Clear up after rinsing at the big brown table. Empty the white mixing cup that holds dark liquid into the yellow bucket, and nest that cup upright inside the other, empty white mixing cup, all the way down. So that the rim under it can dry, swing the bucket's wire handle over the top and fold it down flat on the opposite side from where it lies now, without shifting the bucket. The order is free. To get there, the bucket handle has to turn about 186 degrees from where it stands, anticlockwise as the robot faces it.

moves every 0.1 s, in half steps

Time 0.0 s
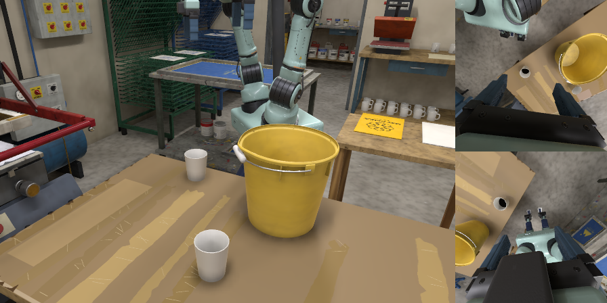C525 R460534583500600500468500595094e501505638 L506520541500600500532500405094e563501570

L500500500500500500493
L490522492500506498500
L473558480501514494492
L458588469502522489500
L453600464503524485491
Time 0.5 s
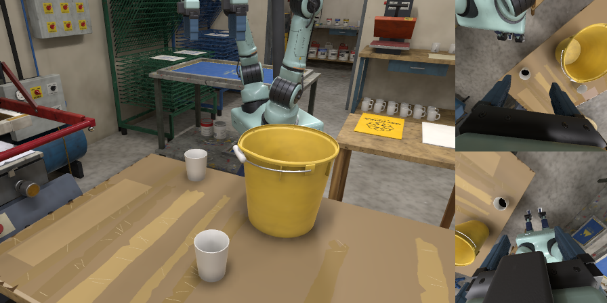C525 R460534583500600500468500595094e502505638 L501531537505600501523499403070e562501567

L455602465502526483500
L458604469502528483491
L458604471502530483500
L458604471502530481491
L459604472503528479500
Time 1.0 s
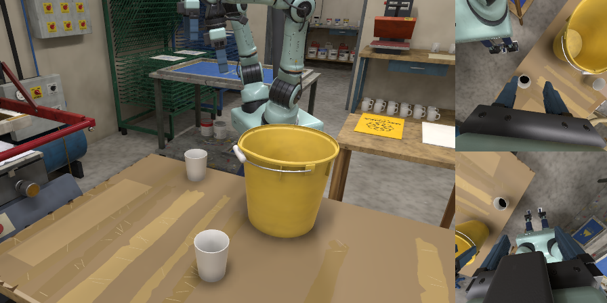C525 R460534583500600500468500595094e502505638 L491555530520598500501500400052e552503553

L459604474503528477492
L460606478500528475500
L459606481500530475495
L459606483499528476500
L458604485499528476500
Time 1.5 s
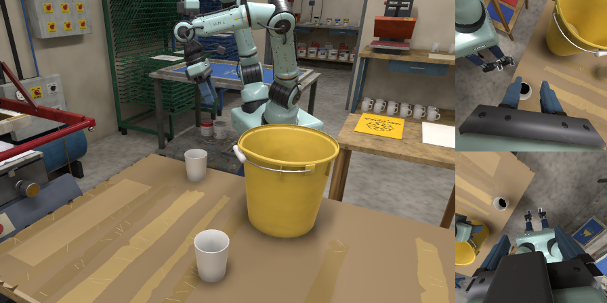C525 R460534583500600500468500595094e502505638 L482580525539592494478503402039e535512534

L457604489496526474500e406576437
L455604494496526474497
L458602495496526474500
L460596497495524477500
L463588500493522479500
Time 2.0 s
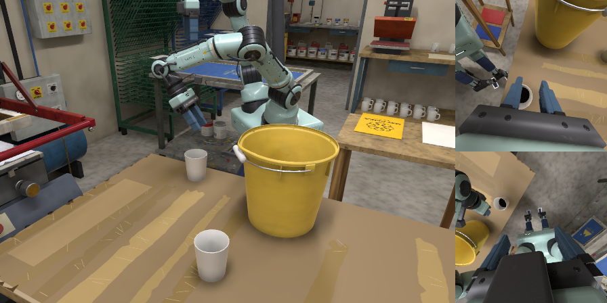C525 R460534583500600500468500595094e502505638 L472603523555582482460507409036e513531524

L466584502494520481500
L468584503494520481500e424566517
L468584503493520479500e424564528
L474564504493516485500e441546530
L486534501
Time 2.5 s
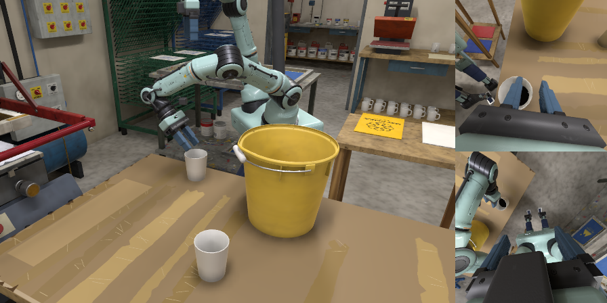C525 R460534583500600500468500595094e502505638 L465620524563572470448509415036e495546527

hold
L500500500500500500500
hold
hold
L500504500
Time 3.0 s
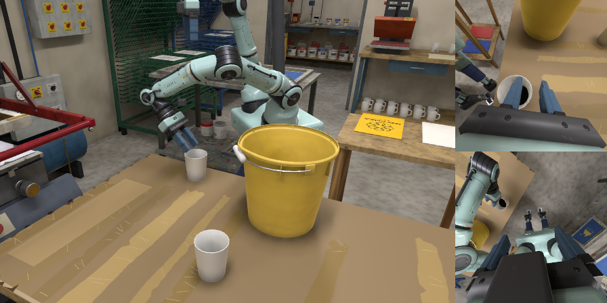C525 R460534583500600500468500595094e501505638 L465621524563572469448509415036e494547528

L502518500
L502536498
L500548498
L500552500
L500552500
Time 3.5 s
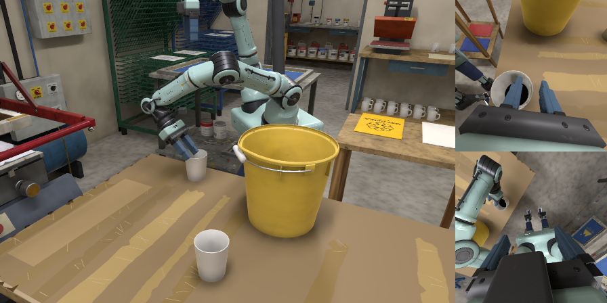C525 R460534583500600500468500595094e501505638 L465630524563572469448509415036e492551528

L500550500
L500534500
hold
hold
L500498500500500500464
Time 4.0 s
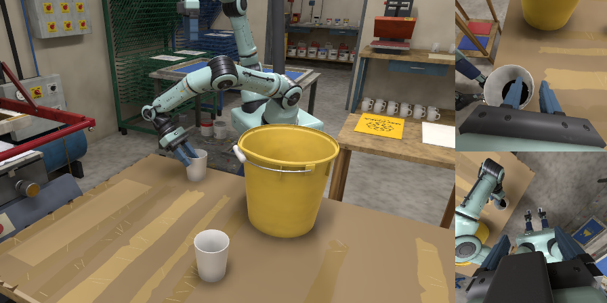C525 R460534583500600500468500595094e501505638 L465635524563572469448509415036e491555528

hold
hold
L500500500
hold
hold
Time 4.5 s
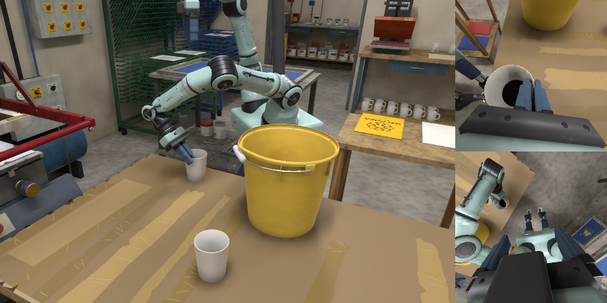C525 R460534583500600500468500595094e501505638 L465635524563572469448509415010e491554528

L498466500500504500500
L500432498500508502500
L506400482498516509500
L518394461495522513500e567410489
L526392445492526518500
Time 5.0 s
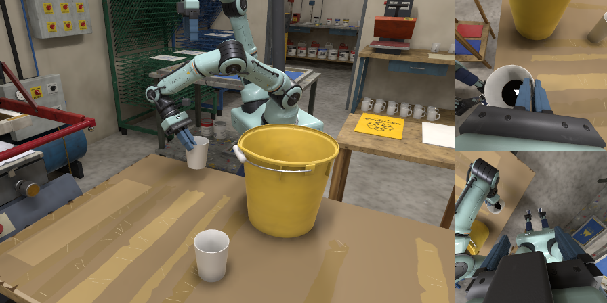C525 R460534583500600500468500595094e501505638 L467618519554575461439504421010e498542528

L533394439492526520500
L537396436490528521500
L539398436488530521500
L541400437489530523500
L545400436487530524500
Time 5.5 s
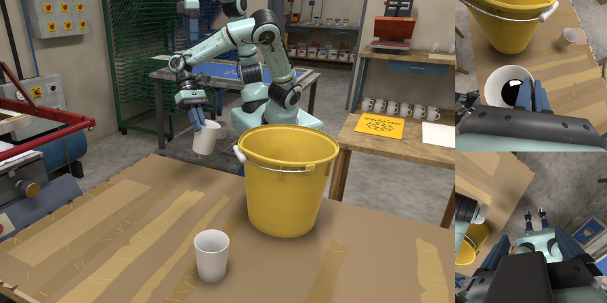C525 R460534583500600500468500595094e501505638 L475594505529578445423485438010e523519530

L547400438487530524500
L550400439485530522500
L553400443483530522500
L557402444483530522500
L561406445481530525500
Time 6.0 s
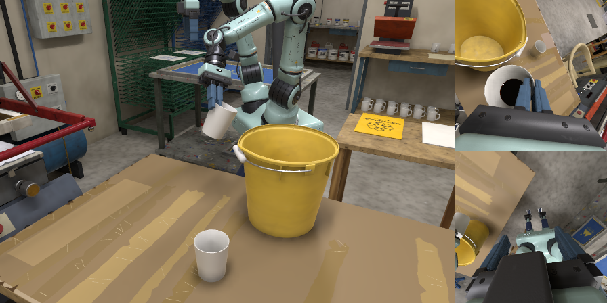C525 R460534583500600500468500595094e501505638 L488572491500573432415464461010e552504550

L566408446481530525500
L570412449479530525500
L567420454481528523500
L548448468485518516500
hold
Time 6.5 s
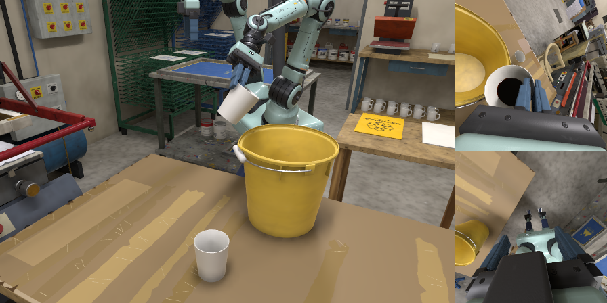C525 R460534583500600500468500595094e501505638 L502555481474561425418445484010e573503570

L503496497498502500500
hold
hold
L520494489499504515500
L538488479497510530500
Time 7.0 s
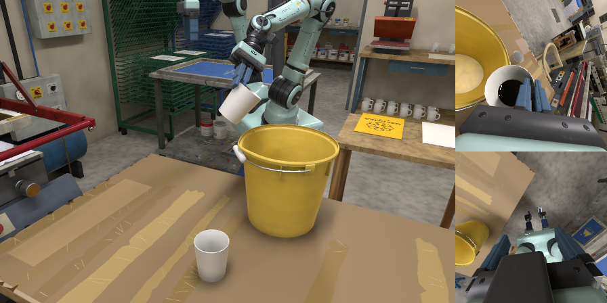C525 R460534583500600500468500595094e502505638 L503555480470559425420442486010e575504571

L551484472495514540500
L551486474495514542500
L546492475495512540500
L540498478496510538500
L537502481497508533500
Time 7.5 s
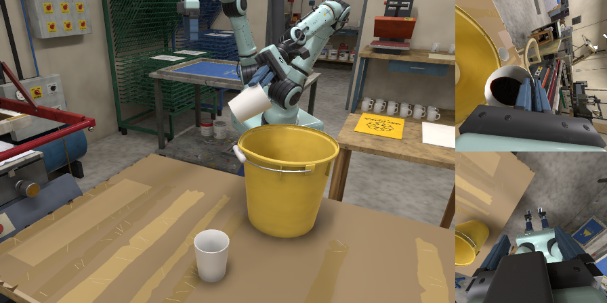C525 R460534583500600500468500595094e501505638 L514553474446542427442419496010e589509574

L535504484497508533500
L534506486499506533500
L530508487499506533500
L526508488499504533500
L524510486499504533500
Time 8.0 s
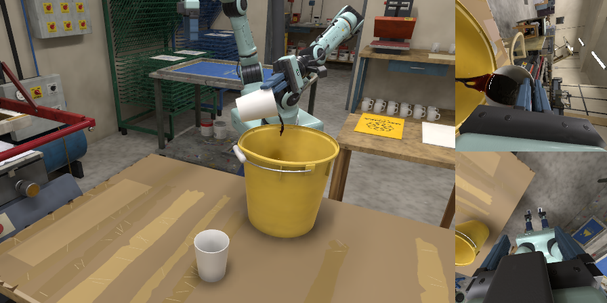C525 R460534583500600500468500595094e501505638 L521554471433525430465406499010e601516571

L522512489499504533500e538532477
L520512489500504535500e538536471
L518510490502504534500
L516506488501502533500
L512504491501502531500
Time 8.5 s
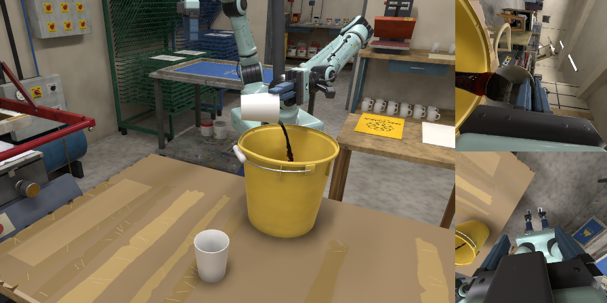C525 R460534583500600500468500595094e501505638 L525556468427506432491400500010e609524565

L512502491501500531500
L510500491501500531500
L510500491501500531500
L508498492501500533500
L509498494501500531500
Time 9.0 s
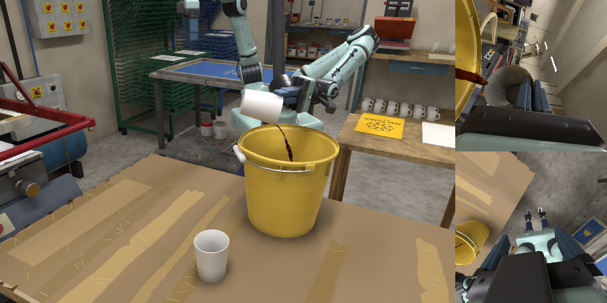C525 R460534583500600500468500595094e501505638 L528556466428488432517401499010e614531559

L505498495501500520500
L503500497
hold
hold
L486500493500500484500
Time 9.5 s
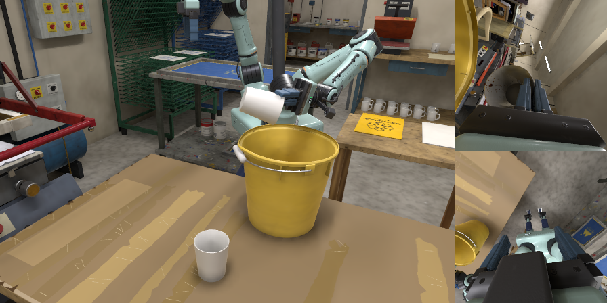C525 R460534583500600500468500595094e502505638 L528556466428484432522403499010e615534556

L474502485499498469500
L465502479498498457500
L463504480500498455500
L464506477500498455500
L464508477500498457500
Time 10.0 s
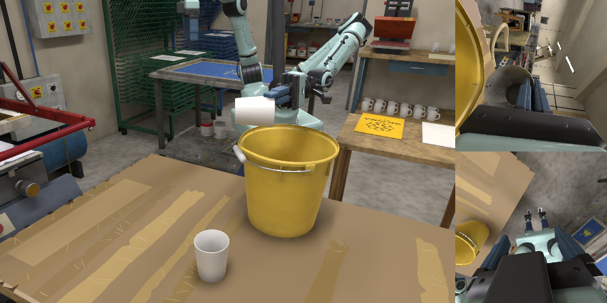C525 R460534583500600500468500595094e502505638 L520557461428508431489401499010e604522556

L464508475498498457500
L462508476498496457500
L461508474498496457500
L459510474500498457500
L459512472500498457500
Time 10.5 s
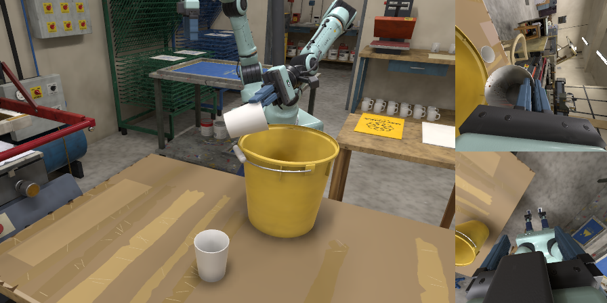C525 R460534583500600500468500595094e502505638 L511559455436532430456410499010e588511554

L458514469500498455500
L453516466498498455500
L448516461498498455500
L445522455496498458500
L443528449496498458500
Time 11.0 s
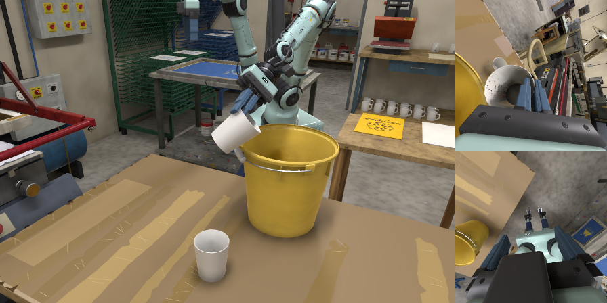C525 R460534583500600500468500595094e502505638 L500564446452551428427431499010e569506547

L445538447496498458500
L446544445496498456500
L450554442496498456500
L454562441496500456500
L457570438498502457500
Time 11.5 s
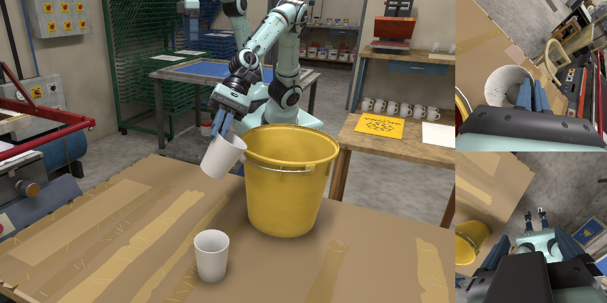C525 R460534583500600500468500595094e502505638 L488576433473563427408461500010e544510536

L461576435498502457500
L464582430500504457500
L467586429500506457500
L474586432501508461500
L479582437502508465500
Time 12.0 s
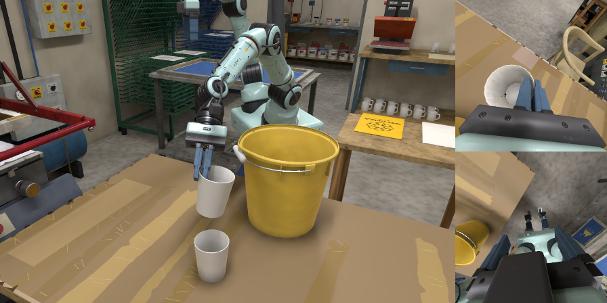C525 R460534583500600500468500595094e502505638 L480595418492570429400493504010e522527522

L485576442503508469500
L488568447504508472500
L494546464502506481500
hold
hold
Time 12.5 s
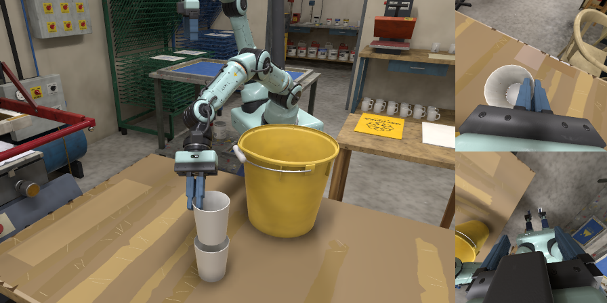C525 R460534583500600500468500595094e502505638 L478607409501572430401509508010e515544512

hold
hold
L500514500
L500530502
L500546502
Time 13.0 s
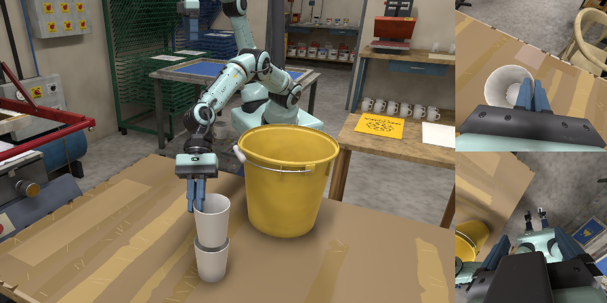C525 R460534583500600500468500595094e502505638 L478610410501572430401509508010e514544512

L500552500
L500562500
L500566500
L500560502
L500548500
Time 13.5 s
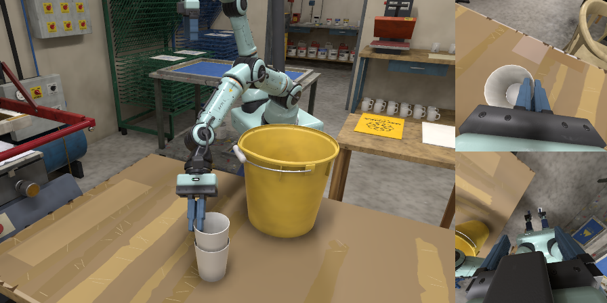C525 R460534583500600500468500595094e502505638 L478623410501572430401509508010e511550511

L500528500
hold
hold
hold
L500510500502500500521
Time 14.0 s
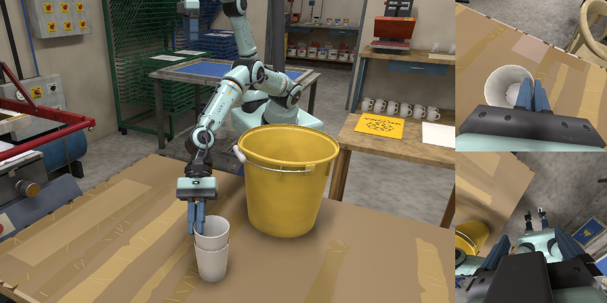C525 R460534583500600500468500595094e501505638 L478625410500571430401509508010e511552511

hold
hold
L500498498
hold
hold
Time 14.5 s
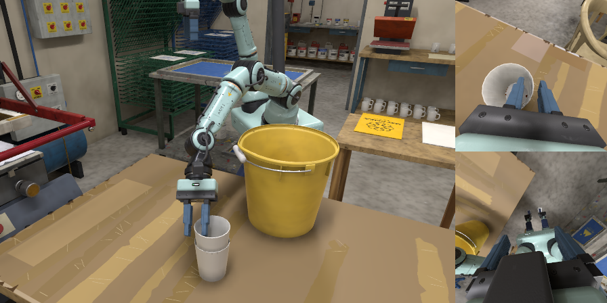C525 R460534583500600500468500595094e501505638 L478626410501572430401509508031e511552510

hold
hold
L500468498498502502500
L500436498
L502418508501500496500
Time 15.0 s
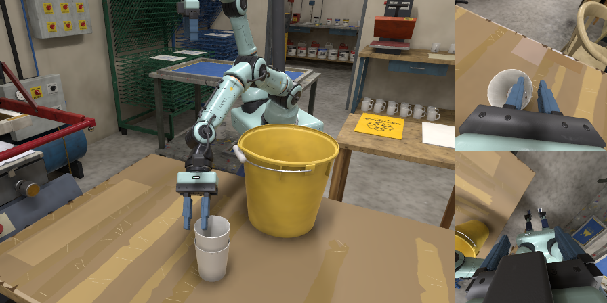C525 R460534583500600500468500595094e501505638 L478619409499571430401508509031e512549511

L504430528507496484506
L505448550510494473500
L509464568513492466504
L512474581513492460500
L514476587515490458505
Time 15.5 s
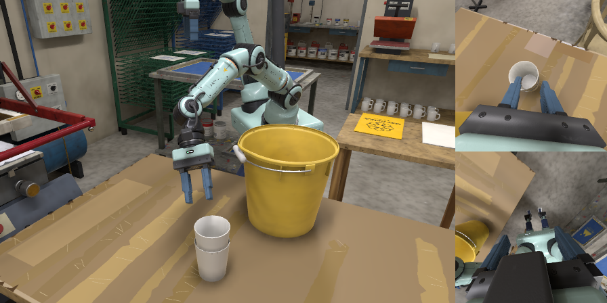C525 R460534583500600500468500595094e501505638 L480608423520575437405530506045e511541517

L514474589515490458500
L515474591513490458504
L517472593513490458500
L518472594513490456500
L519470594513490458500
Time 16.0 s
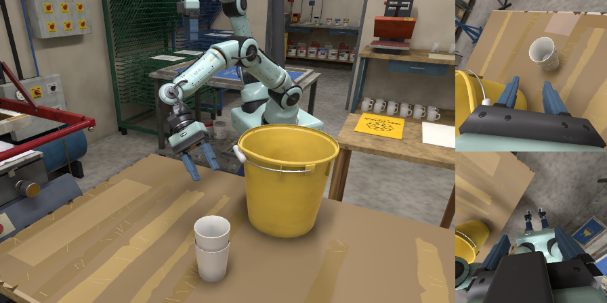C525 R460534583500600500468500595094e501505638 L483602444548570447419559504049e505536525

L519472594513490458500
L521470594513490458500
L522472596513488456500
L524472595513488456500
L525474593513488456500
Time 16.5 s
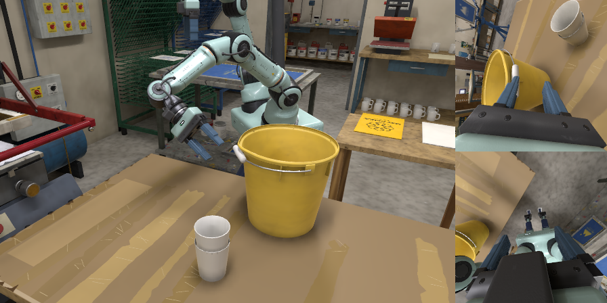C525 R460534583500600500468500595094e501505638 L488595466572555458442581506049e500534532

L527476590515488458500
L528480586515488458500
L531482581513486458500
L529486573511486460500
L519490549508488473500
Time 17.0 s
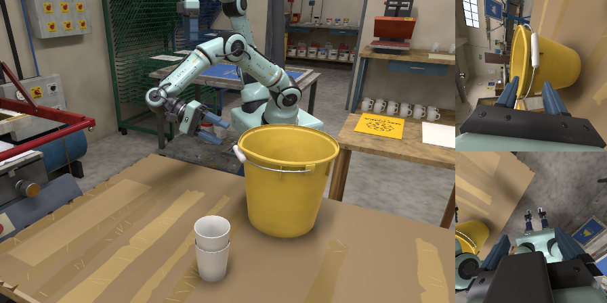C525 R460534583500600500468500595094e501505638 L494591484590533470469595511049e497534537

L510496524
hold
hold
hold
L519506494
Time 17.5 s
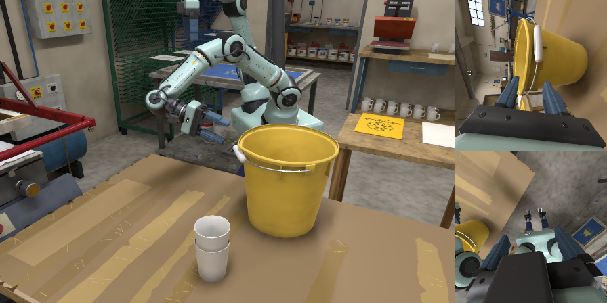C525 R460534583500600500468500595094e502505638 L495590486591530473472595512049e496535538

L538510487
L553512482
L551510482
L544508486
L535504490
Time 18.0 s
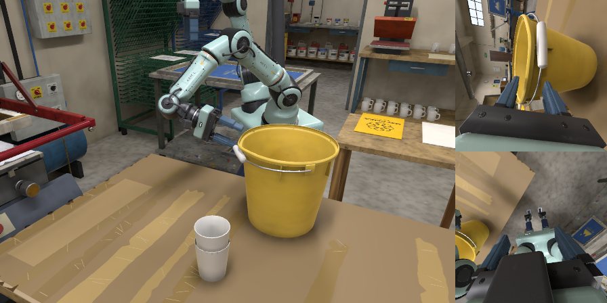C525 R460534583500600500468500595094e501505638 L506593482591530473472595512049e500532535

L521496493
L512486497501498504500
L507476503499492513500
L506468507497486521500
L507464511496482526500
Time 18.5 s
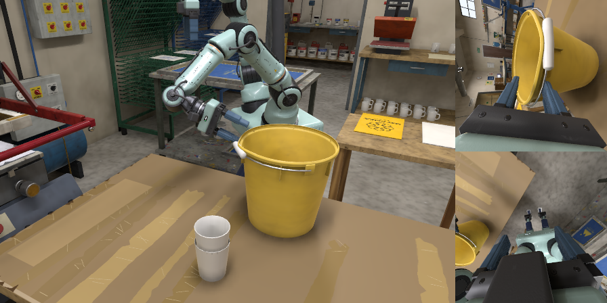C525 R460534583500600500468500595094e501505638 L509588482590538477463593509049e505527535

L509462510496480526500
L513464511498480527500
L515464511498478529497
L519466510501478533500
L521466510502478534494
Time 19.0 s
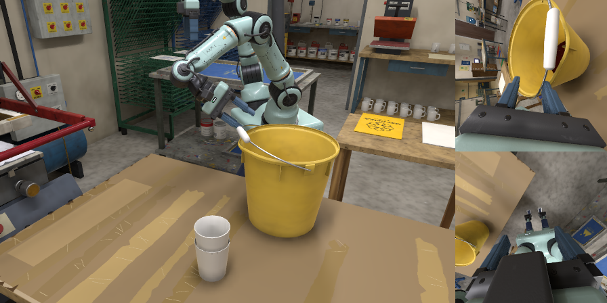C525 R460534583500600500468500595094e501505638 L512580485581558491442581500040e516519535

L521470510502478536500
L521470512503480538494
L521472512505482538500
L523472511505482538493
L525474509507482537500
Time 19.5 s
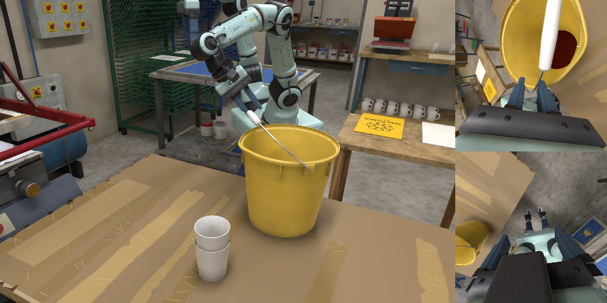C525 R460534583500600500468500595094e501505638 L517573488560580504421560491028e532512536

L527476508507484539494
L529478510505486540500
L531478509505486540497
L535480510505484540500
L539482510507484539500
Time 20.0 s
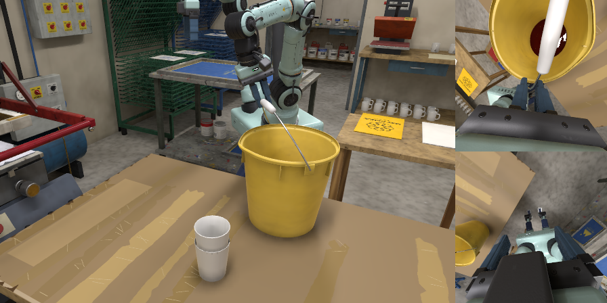C525 R460534583500600500468500595094e501505638 L524568490530594514407533482019e550508540

L541486509505486540500
L543488511505486540500
L546492512503486540500e590504527
L548496512503486540500e591508529
L550500511503488540500e591512530
